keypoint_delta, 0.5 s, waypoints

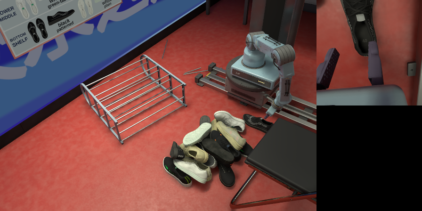R 609 1442 1430, -24 94 26, 66 -4 75, 51. Base. Camera 1593, -7 67 74, 99 10 0

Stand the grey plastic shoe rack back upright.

R415437531486489512478504478 B500500500
